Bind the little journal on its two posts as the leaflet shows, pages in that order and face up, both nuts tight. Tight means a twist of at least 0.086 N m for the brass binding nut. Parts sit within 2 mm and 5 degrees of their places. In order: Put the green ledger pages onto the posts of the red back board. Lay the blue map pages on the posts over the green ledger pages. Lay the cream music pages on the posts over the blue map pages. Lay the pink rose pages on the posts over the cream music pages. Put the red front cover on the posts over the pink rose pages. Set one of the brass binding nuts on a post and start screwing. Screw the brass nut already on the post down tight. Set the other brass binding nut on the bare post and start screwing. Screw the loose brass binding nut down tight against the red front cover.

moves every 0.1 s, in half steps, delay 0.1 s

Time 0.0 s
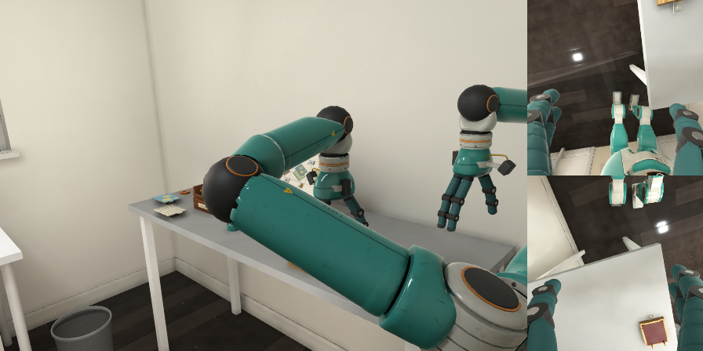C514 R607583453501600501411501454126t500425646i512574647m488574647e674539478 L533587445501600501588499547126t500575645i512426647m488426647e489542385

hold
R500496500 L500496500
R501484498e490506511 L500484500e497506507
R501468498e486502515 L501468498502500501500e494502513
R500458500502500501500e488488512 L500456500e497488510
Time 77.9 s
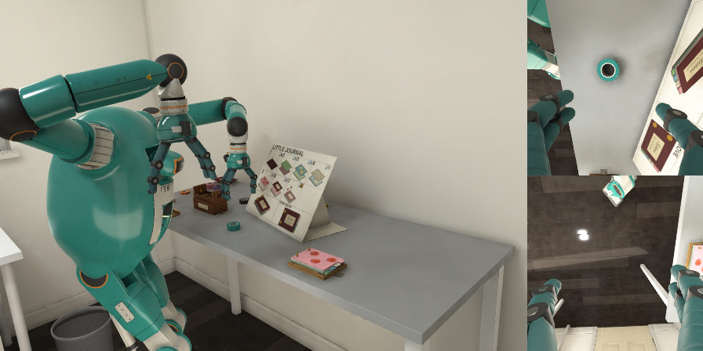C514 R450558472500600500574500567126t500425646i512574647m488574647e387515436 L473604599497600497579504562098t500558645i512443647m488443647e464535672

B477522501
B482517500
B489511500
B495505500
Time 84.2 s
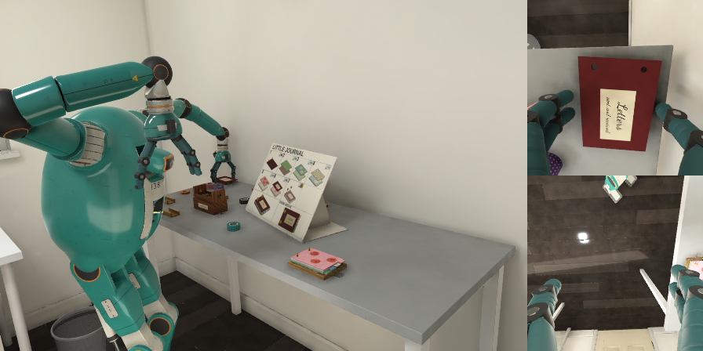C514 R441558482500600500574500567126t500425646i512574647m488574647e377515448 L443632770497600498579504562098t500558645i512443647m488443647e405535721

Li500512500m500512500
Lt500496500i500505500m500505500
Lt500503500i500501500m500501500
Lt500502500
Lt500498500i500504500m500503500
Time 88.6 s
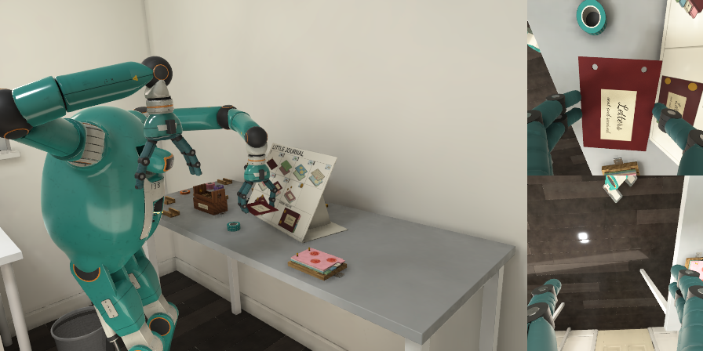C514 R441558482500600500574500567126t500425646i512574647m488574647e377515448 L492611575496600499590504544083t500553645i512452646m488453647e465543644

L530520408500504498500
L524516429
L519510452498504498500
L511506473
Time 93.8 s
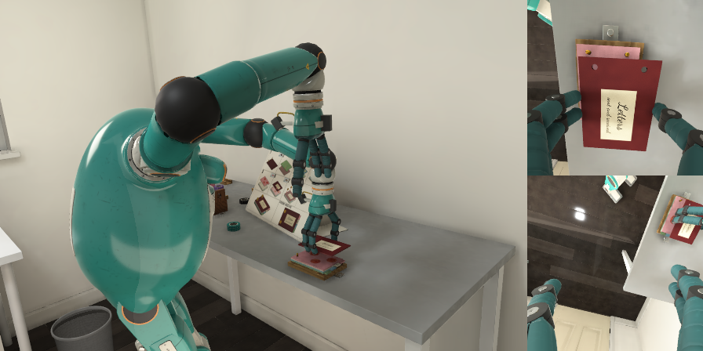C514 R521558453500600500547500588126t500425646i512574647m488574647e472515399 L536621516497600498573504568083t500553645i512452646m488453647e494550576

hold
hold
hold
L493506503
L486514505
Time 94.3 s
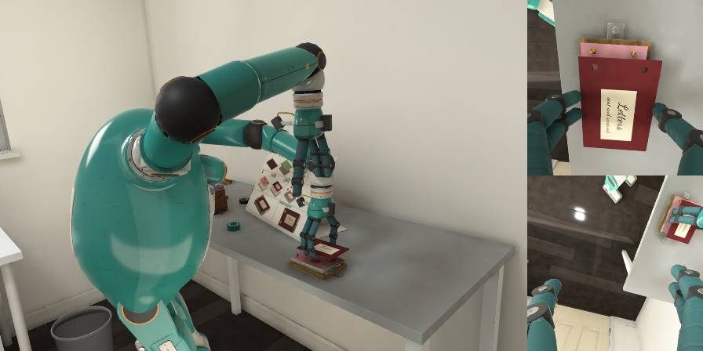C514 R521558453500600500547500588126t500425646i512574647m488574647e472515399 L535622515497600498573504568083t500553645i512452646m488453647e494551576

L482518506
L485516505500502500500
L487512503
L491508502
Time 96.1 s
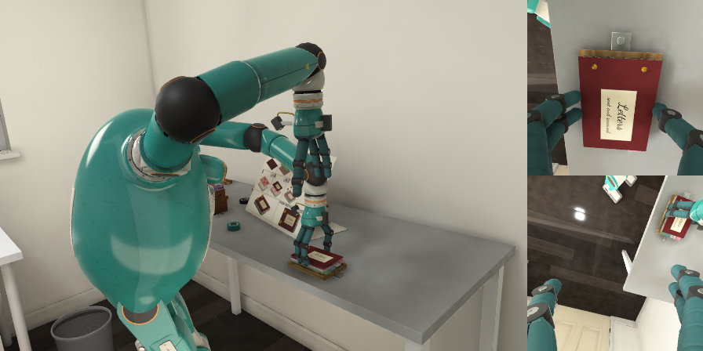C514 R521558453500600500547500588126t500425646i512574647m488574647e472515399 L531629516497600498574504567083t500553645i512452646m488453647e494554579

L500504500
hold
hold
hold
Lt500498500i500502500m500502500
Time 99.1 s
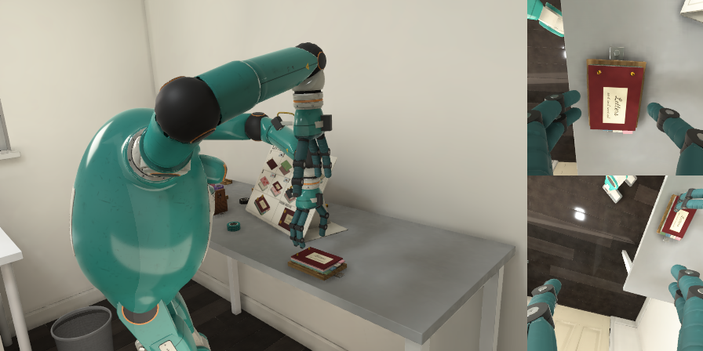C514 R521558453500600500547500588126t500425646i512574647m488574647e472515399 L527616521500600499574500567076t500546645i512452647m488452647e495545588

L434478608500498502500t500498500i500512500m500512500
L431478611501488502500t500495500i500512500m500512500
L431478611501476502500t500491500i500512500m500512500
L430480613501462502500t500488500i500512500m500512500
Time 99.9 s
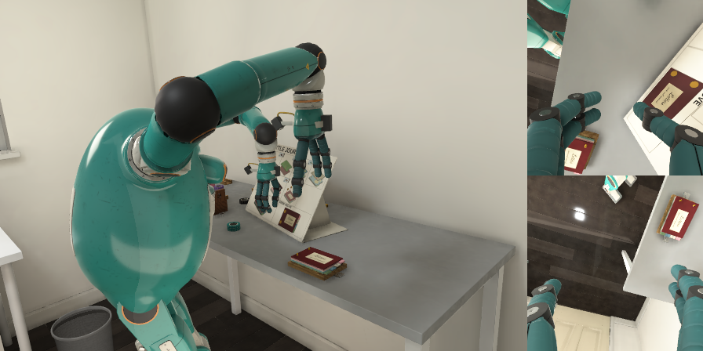C514 R521558453500600500547500588126t500425646i512574647m488574647e472515399 L499606568501600499546501589036t500529646i512476647m488476647e474535638

L435490618501446502500t500498500i500502500m500502500e379472587
L435492618501448502500t500490498i500506499m500506499e368468574
L436492614502448500500t500500501i500496501m500496501e361470560
L436494614500448500500t500500501e350474545
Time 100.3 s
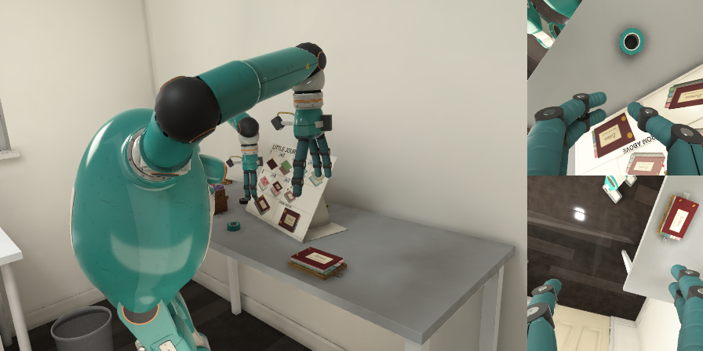C514 R521558453500600500547500588126t500425646i512574647m488574647e472515399 L485604593501600500508500600023t500522644i512482646m488482646e448529657

L438494617500448502500i500496501e346468527
L438490617501448502500
L436492616502448500500
L436494614502448500500
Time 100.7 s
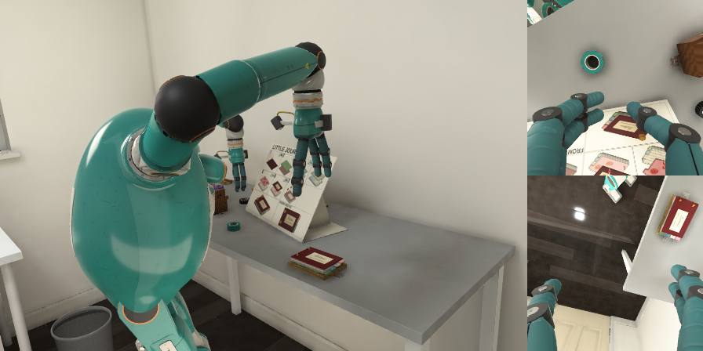C514 R521558453500600500547500588126t500425646i512574647m488574647e472515399 L471602618501600500469500595026t500522645i512479646m488479646e415522663

L438492617502448500500
L438492615500448502500
L437494619500446502500e414482463
L437494619502448500500
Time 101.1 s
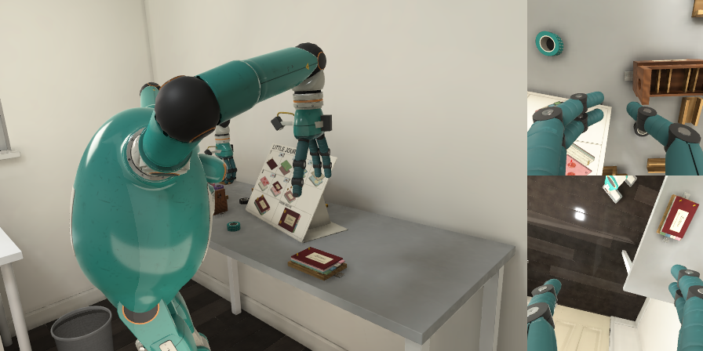C514 R521558453500600500547500588126t500425646i512574647m488574647e472515399 L457601643501600500435501576027t500522645i512479647m488479646e389515657

L438494617502448500500
L434502614502448500500
L434512614502448500500
L435526610502448500500e493502496
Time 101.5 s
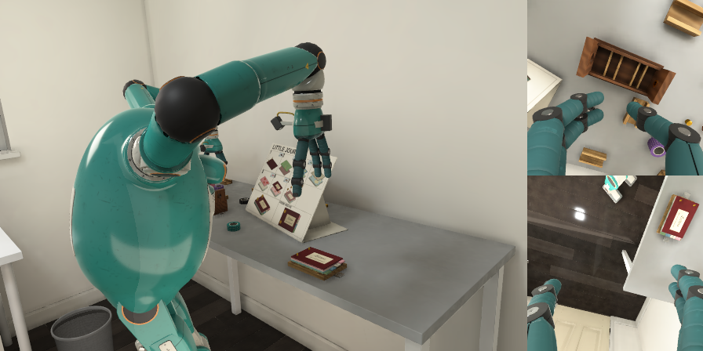C514 R521558453500600500547500588126t500425646i512574647m488574647e472515399 L443600669501600500411501545027t500522645i512479647m488479646e377512650

L434538608500448500500e503510507
L433542603500450500500e515510514
L430544605501448502500e525512518
L433548603501448502500e535520525
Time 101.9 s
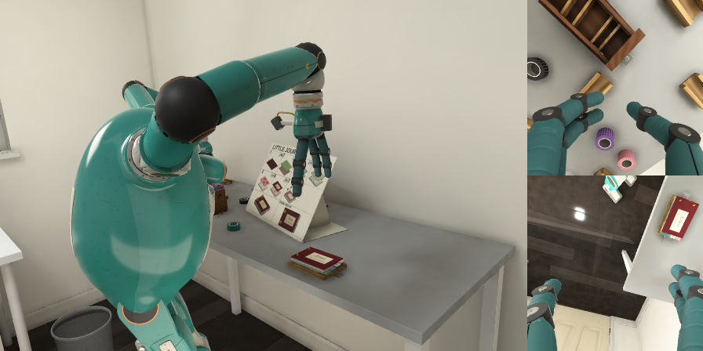C514 R521558453500600500547500588126t500425646i512574647m488574647e472515399 L429607692501600499400501508027t500522645i512479647m488479646e377513651

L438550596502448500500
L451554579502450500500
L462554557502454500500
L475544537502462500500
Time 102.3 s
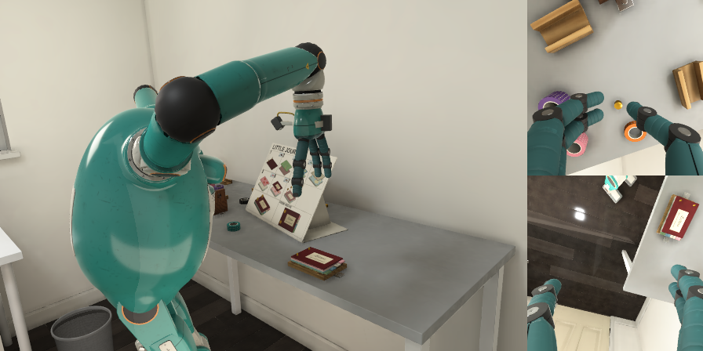C514 R521558453500600500547500588126t500425646i512574647m488574647e472515399 L416618712500600499405500469027t500522645i512479647m488479646e387519657

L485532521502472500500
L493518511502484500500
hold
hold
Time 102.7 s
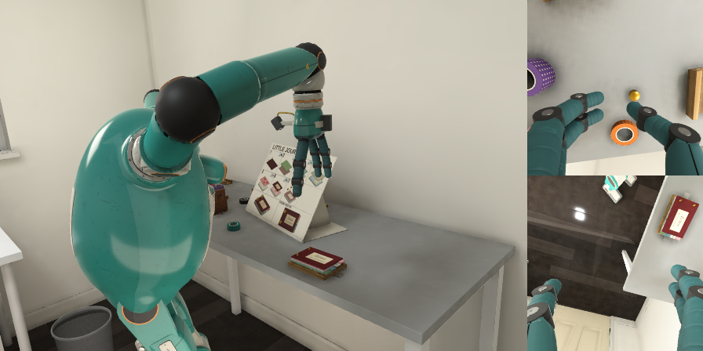C514 R521558453500600500547500588126t500425646i512574647m488574647e472515399 L412625718500600500414500449027t500522645i512479647m488479646e394523661

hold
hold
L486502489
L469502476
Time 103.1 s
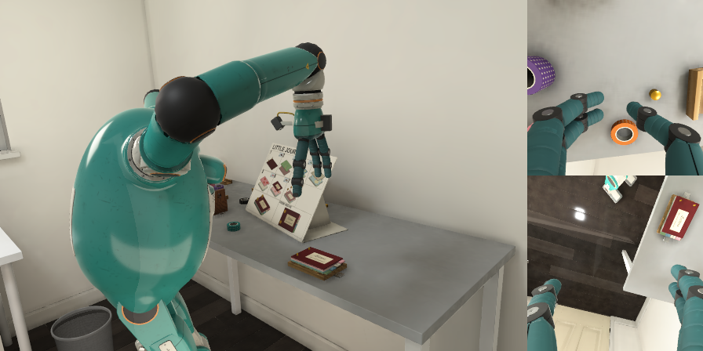C514 R521558453500600500547500588126t500425646i512574647m488574647e472515399 L412625718500600500414500449027t500522645i512479647m488479646e394523661

L452500468
L447500465500500502500
L454502469
L468502478
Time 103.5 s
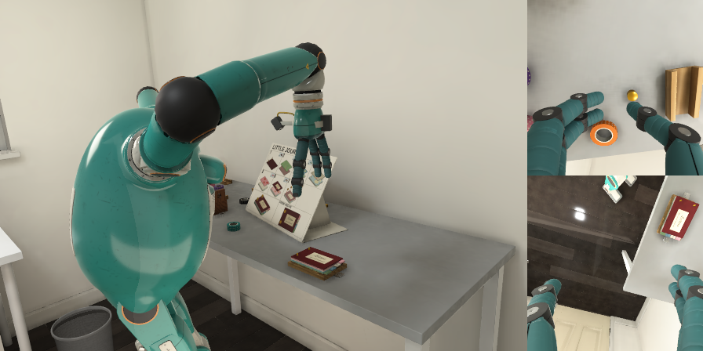C514 R521558453500600500547500588126t500425646i512574647m488574647e472515399 L403626712500600500414500449027t500522645i512479647m488479646e387519657

L484500488
L495500497
hold
hold
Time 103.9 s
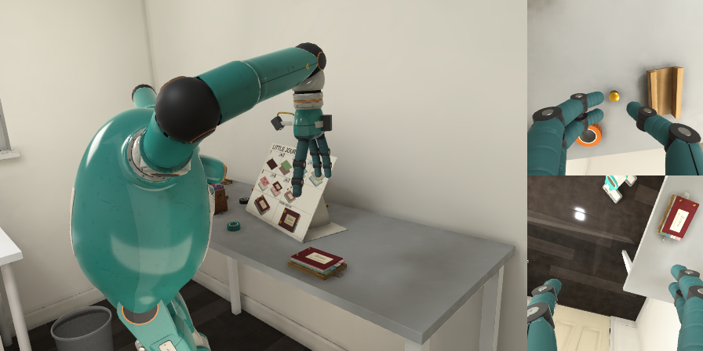C514 R521558453500600500547500588126t500425646i512574647m488574647e472515399 L399626709500600500414500449027t500522645i512479647m488479646e384517656

L502510500
L500522502
L498530501
L498530501
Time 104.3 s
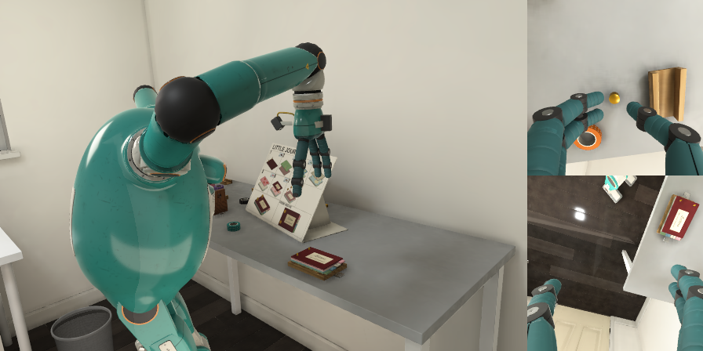C514 R521558453500600500547500588126t500425646i512574647m488574647e472515399 L399628709500600500414500449027t500522645i512479647m488479646e386518657

L498524501
L500520502
L500514500
L500508500500500498500
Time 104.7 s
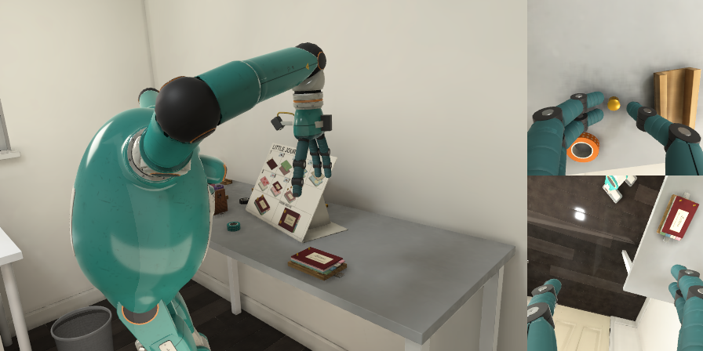C514 R521558453500600500547500588126t500425646i512574647m488574647e472515399 L398634710500600500414500449027t500522645i512479647m488479646e389521659

L498504500
hold
hold
Lt500495500i500505500m500504500
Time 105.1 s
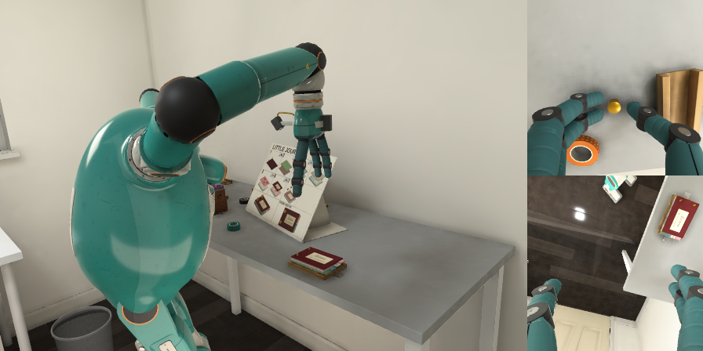C514 R521558453500600500547500588126t500425646i512574647m488574647e472515399 L399635710501600500414501449027t500522645i512479646m488479646e390522659

hold
Lm500504500
Lt500495500i500505500m500504500
Li500505500m500504500
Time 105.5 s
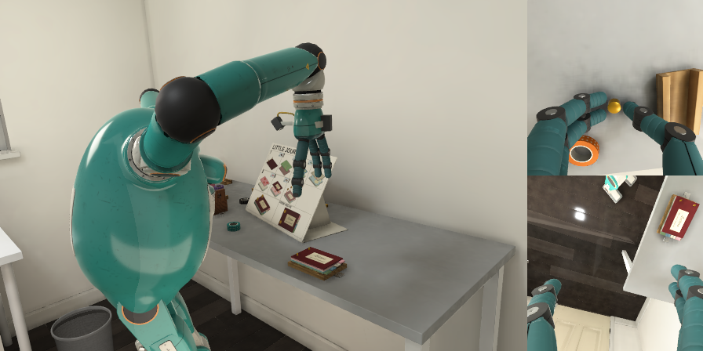C514 R521558453500600500547500588126t500425646i512574647m488574647e472515399 L399635710501600500414501449018t500518645i512482646m488482646e390522659

Lt500496500m500504500
Lt500495500i500505500m500504500
Li500505500m500504500
Lt500495500m500504500
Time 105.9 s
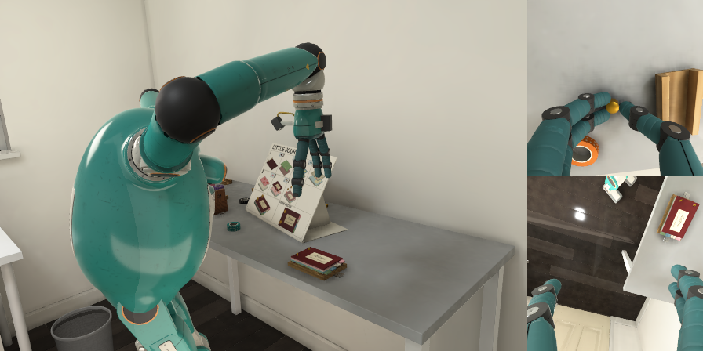C514 R521558453500600500547500588126t500425646i512574647m488574647e472515399 L398635710500600500414500449009t500513645i512487647m488487646e390522659

Lt500499500i500501500m500501500
Lt500496498i500503499m500502499
Lt500494497i500504498m500503498
Lt500493497i500505498m500505498
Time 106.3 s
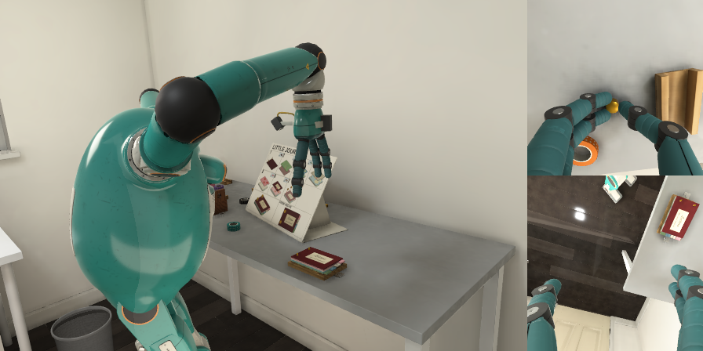C514 R521558453500600500547500588126t500425646i512574647m488574647e472515399 L398635710500600500414500449007t500512646i512488647m488488647e390522659

hold
hold
L500486500
L502468500
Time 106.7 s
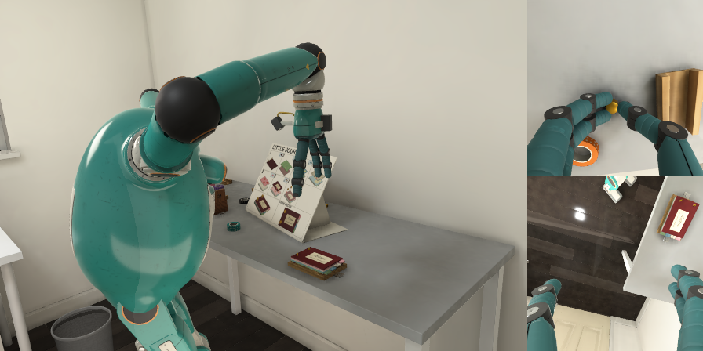C514 R521558453500600500547500588126t500425646i512574647m488574647e472515399 L398635709500600500414500449006t500511645i512489646m488488646e390522659

L502446499500504500500e474470481
L506428491500508500500
L524416475500512500500
L546414453500518500500
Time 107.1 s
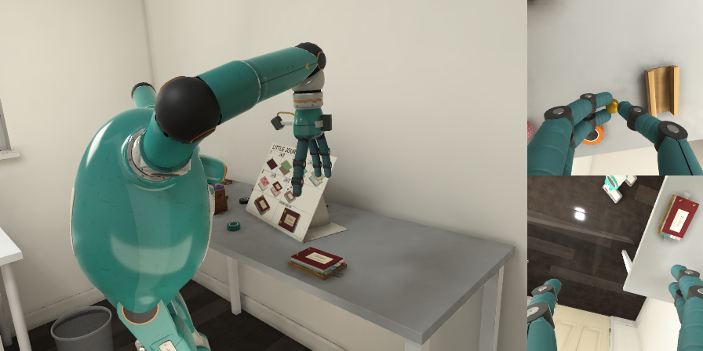C514 R521558453500600500547500588126t500425646i512574647m488574647e472515399 L400622708500600500412500453006t500511645i512489646m488488646e384515655

L563424433500526500500
L575438419498534500500
L580448412498540500500e478472470
L580452414498544500500e483482477
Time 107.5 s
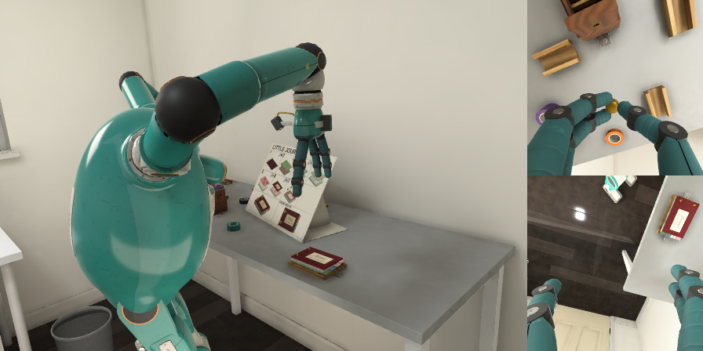C514 R521558453500600500547500588126t500425646i512574647m488574647e473515399 L414606693500600501404500473006t500511645i512489646m488488646e377505646

L583462411498548500500e493490486
L584476407498550500500e504498499
L586488405498552500500e513506513
L586498405498552500500e523516526
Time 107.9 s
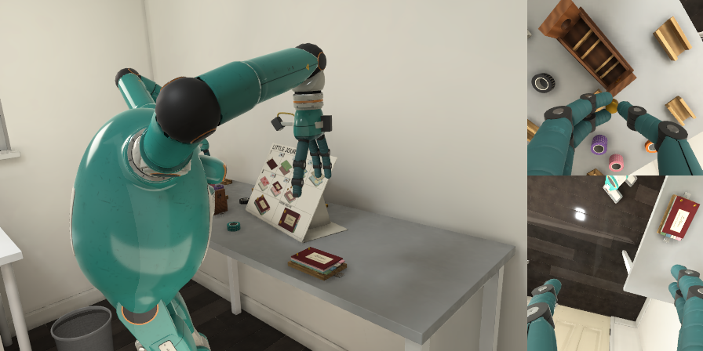C514 R521558453500600500547500588126t500425646i512574647m488574647e473515399 L431599673500600501400500509006t500511645i512489646m488488646e375502643

L588504404498554500500
L588506404498554500500
L586504403498554500500
L586506403498552500500
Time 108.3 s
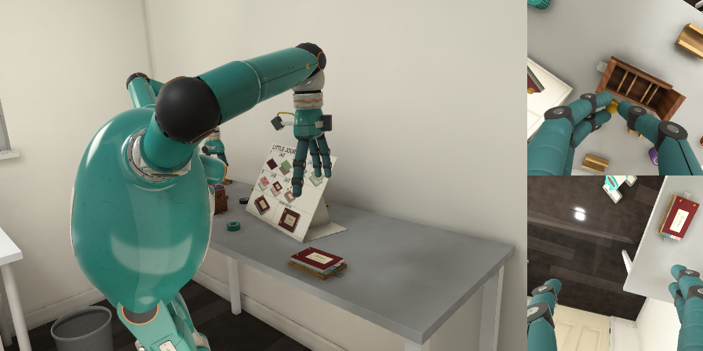C514 R521558453500600500547500588126t500425646i512574647m488574647e472515399 L450599652500600501412499547006t500511645i512489646m488488646e382506650

L586506405498552500500
L584506405498552500500
L581508402498550500500
L578512397498548500500e630574524
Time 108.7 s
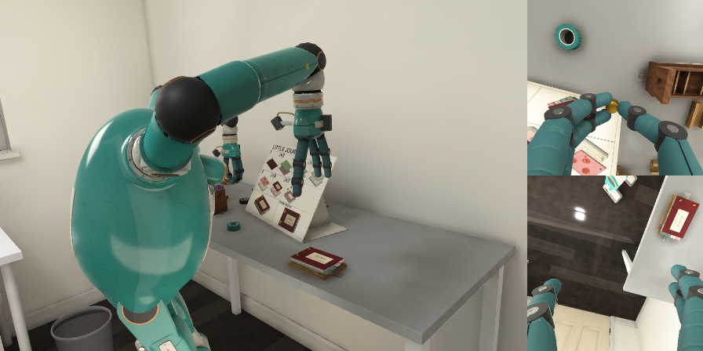C514 R521558453500600500547500588126t500425646i512574647m488574647e472515399 L469600631499600500437500578005t500511645i512489646m488488646e401520661

L574514396500546500500
L573514392500544498500
L571518391499540498500
L568516393498536500500
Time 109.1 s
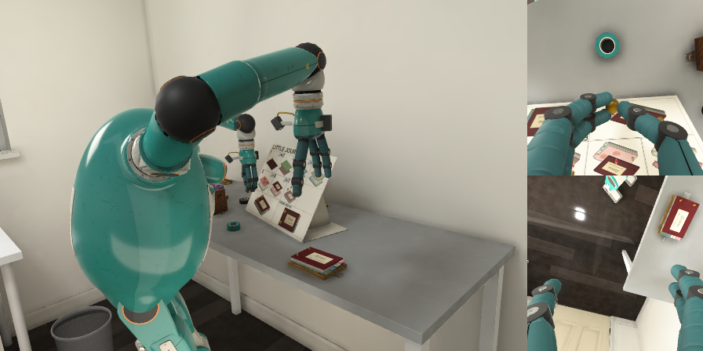C514 R521558453500600500547500588126t500425646i512574647m488574647e472515399 L485604608500600500466500594005t500511645i512489646m488488646e431536664

L568518393500530500500
L568518395500526498500
L566520392500522498500e613530422
L567520390498516500500e603522411
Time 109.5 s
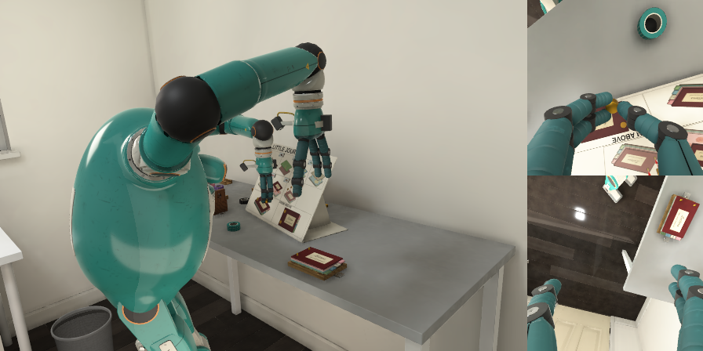C514 R521558453500600500547500588126t500425646i512574647m488574647e472515399 L500607585500600500488500599005t500511645i512489646m488488646e459547652

L567520390498510500500
L566518392499508498500
L564524392500502498500
L564524392500496498500
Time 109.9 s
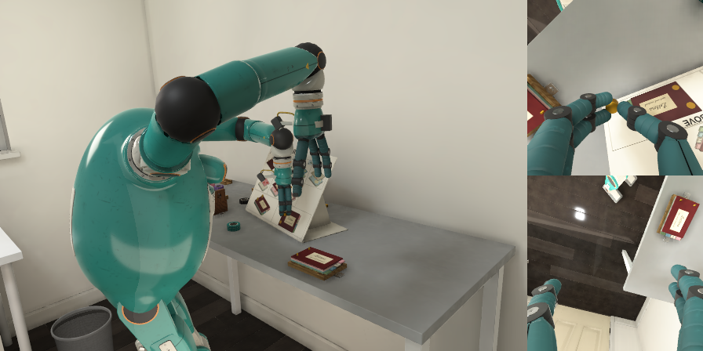C514 R521558453500600500547500588126t500425646i512574647m488574647e472515399 L514612562499600500495500600005t500511645i512489646m488488646e479552631

L566522392499492498500
L563524400499488498500
L550530417500484498500
L540534433500484498500
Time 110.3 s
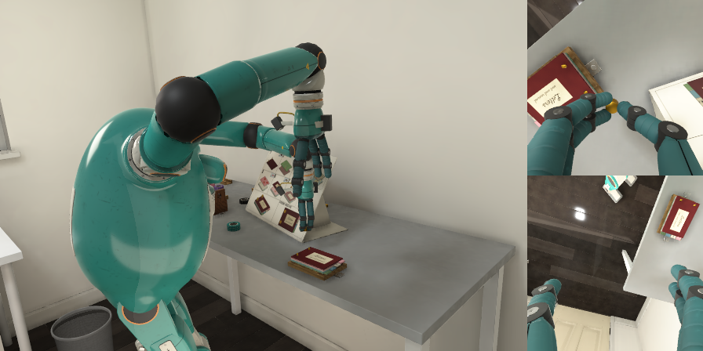C514 R521558453500600500547500588126t500425646i512574647m488574647e473515399 L528617539499600500489499599005t500511645i512489646m488488646e490556607

L529532455499484498500
L519526474499484498500
L509516490
hold
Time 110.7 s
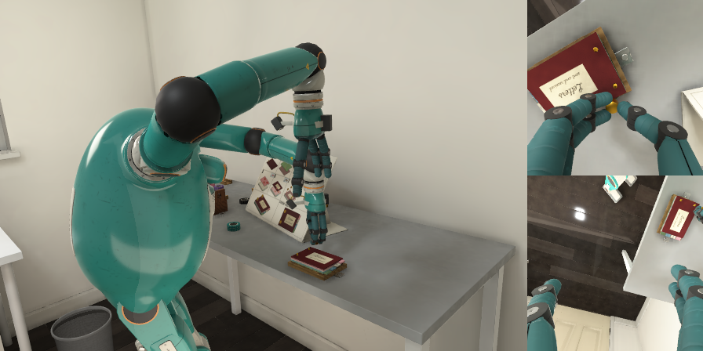C514 R521558453500600500547500588126t500425646i512574647m488574647e472515399 L533623530500600501477499597005t500511645i512489646m488488646e492559593

hold
L500500500
L498500500
L492502500
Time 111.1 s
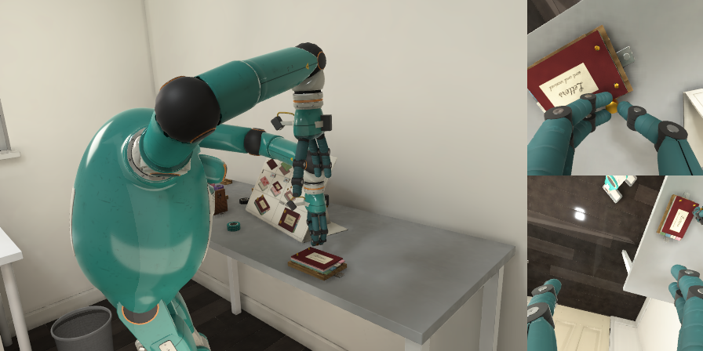C514 R521558453500600500547500588126t500425646i512574647m488574647e472515399 L533624530500600500477500597005t500511645i512489646m488488646e492559593

L485504501
L482504500500500502500
L482502500
L484504500
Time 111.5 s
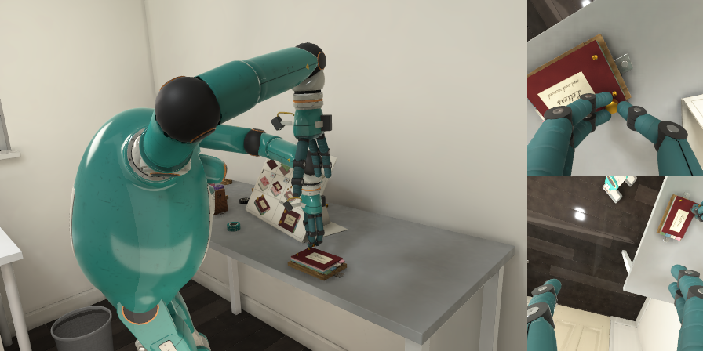C514 R521558453500600500547500588126t500425646i512574647m488574647e472515399 L530624530500600500477500597005t500511645i512489646m488488646e492560594

L487508501
L494510501
L498510500
L500508498
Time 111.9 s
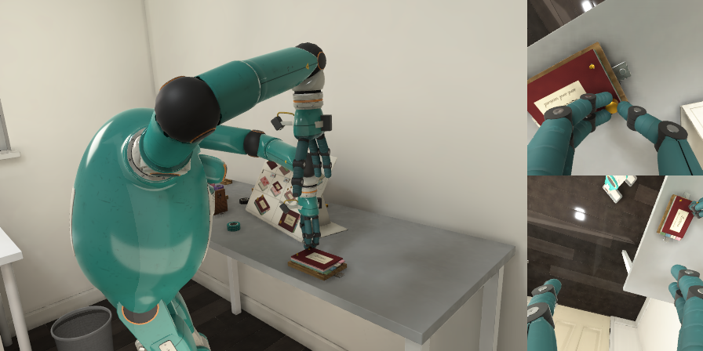C514 R521558453500600500547500588126t500425646i512574647m488574647e472515399 L528626531499600500477500597005t500511645i512489646m488488646e492561595

L500506500t500496498
L500504500
L500504500
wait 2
L502502500500546500500
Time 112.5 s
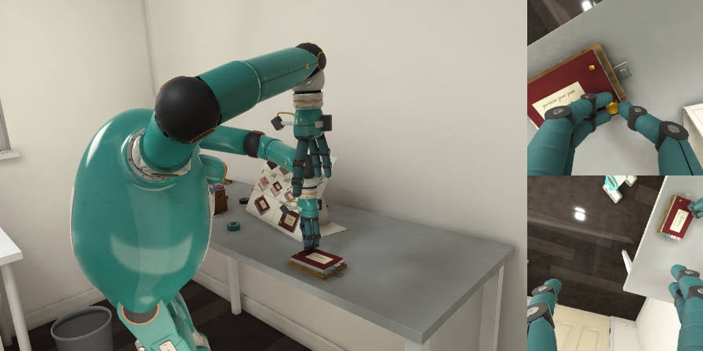C514 R521558453500600500547500588126t500425646i512574647m488574647e472515399 L528627530499600500477500597005t500512645i512489646m488489646e491561595

L502502500500594500500
L504504499498612500500
L504504499498614501500
L502502499500614500500
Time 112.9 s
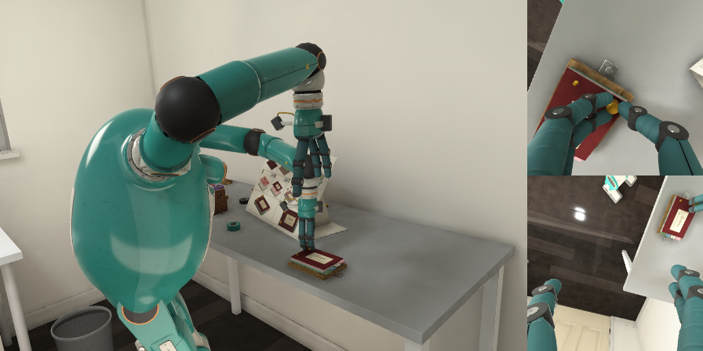C514 R521558453500600500547500588126t500425646i512574647m488574647e472515399 L528627530500600499541501591005t500512645i512489646m488489646e492560595

L500502498500614500500
L500502498500616500500
L500502498500616500500
L500502498500614500500
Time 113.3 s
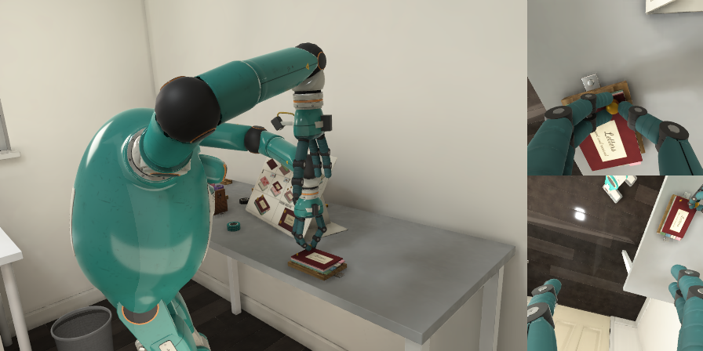C514 R521558453500600500547500588126t500425646i512574647m488574647e472515399 L529627530499600500595501530005t500512645i512489646m488489646e493557594

L499502498498614500500
L499502498498612500500
L498502500500612500500
L498502500500614500500
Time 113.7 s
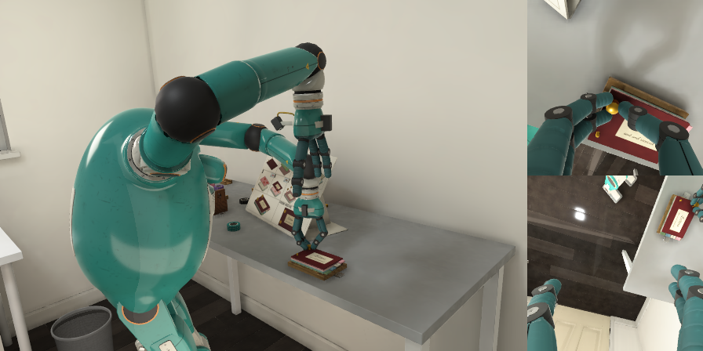C514 R521558453500600500547500588126t500425646i512574647m488574647e472515399 L529627529500600500585500448005t500512645i512489646m488489646e493556594

L498502500500614500500
L498502500500614500500
L498502500500614500500
L498502501500614502500
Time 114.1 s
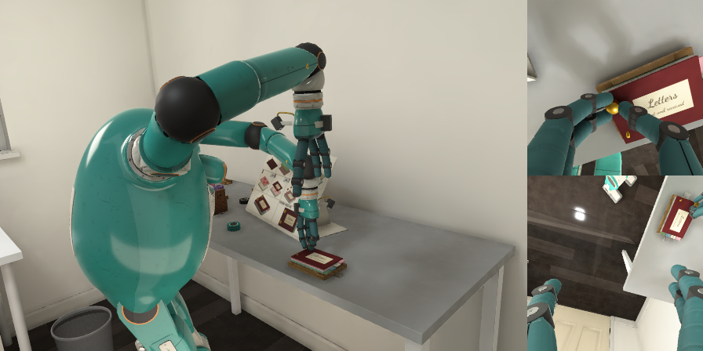C514 R521558453500600500547500588126t500425646i512574647m488574647e472515399 L528627529500600500517500402005t500512645i512489646m488489646e493554593

L498502501498614501500
L498502501498612500500
L497502503498614500500
L499502504500614500500
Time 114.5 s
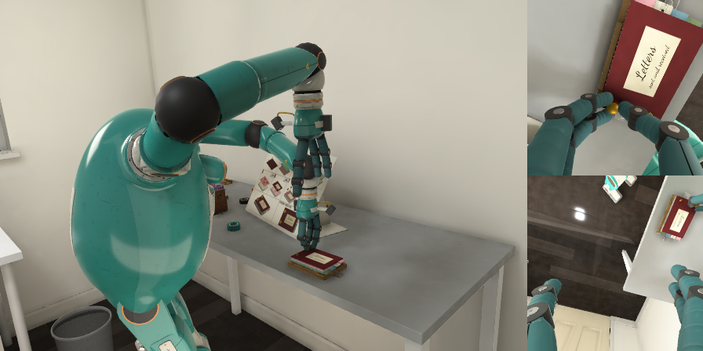C514 R521558453500600500547500588126t500425646i512574647m488574647e472515399 L528627529500600500438499422005t500512645i512489646m488489646e493553594

L499502504500614500500
L499502504500612500500
L501502504500614500500
L501502502500616500500
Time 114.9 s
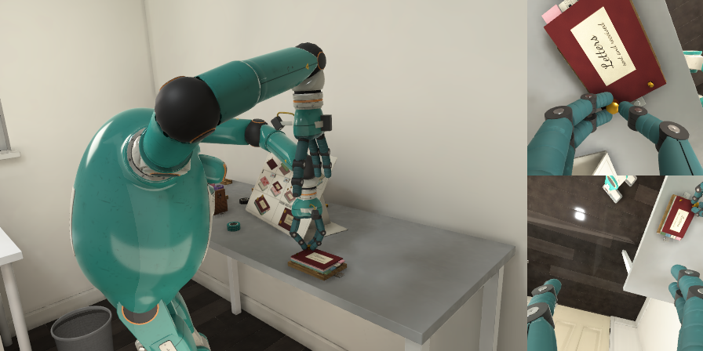C514 R521558453500600500547500588126t500425646i512574647m488574647e472515399 L527627530500600500400500494005t500512645i512489646m488490646e493552594

L501500502500614502500
L501502502500612502500
L503502503498606500500
L501500502498566500500
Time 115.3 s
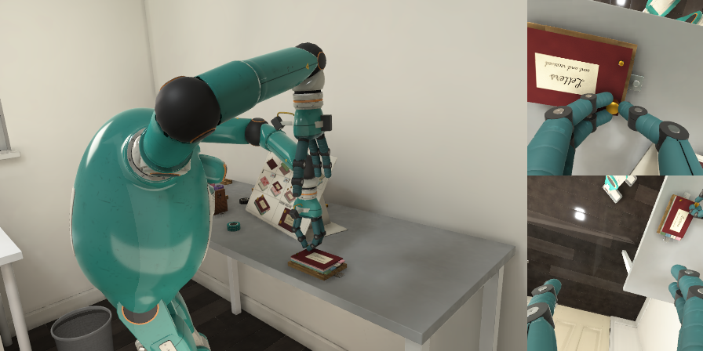C514 R521558453500600500547500588126t500425646i512574647m488574647e472515399 L528627530499600500430499571005t500512645i512489646m488489646e494551594

L502502500500524500500
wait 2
Lt500496499i500503499m500502500
Lt500499500i500501500m500501500
L500500500t500501500i500499500m500499500
Lt500502500i500498500m500498500
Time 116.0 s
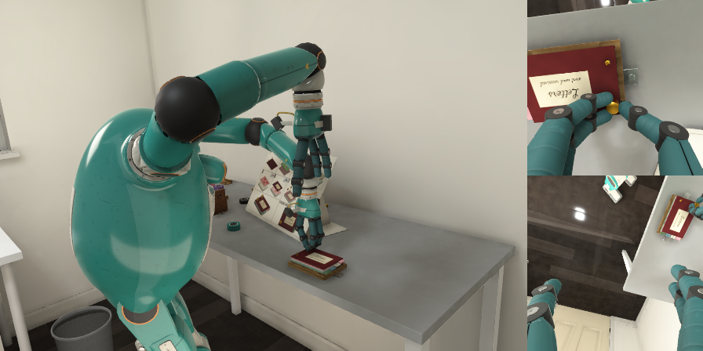C514 R521558453500600500547500588126t500425646i512574647m488574647e472515399 L528627530499600500445500584007t500513645i512489646m488489646e494551594

Lt500503500i500496500m500496500
Lt500504500i500495500m500495500
Lt500505500i500493500m500493500
Lt500504500i500495500m500495500
Lt500503500
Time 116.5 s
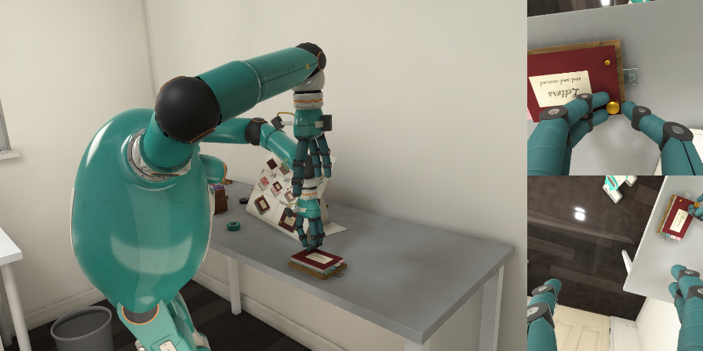C514 R521558453500600500547500588126t500425646i512574647m488574647e472515399 L528627530500600500445500584016t500517645i512484646m488484646e494551594

Li500499500
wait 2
L500498500
L500494500
L500490500500492500500
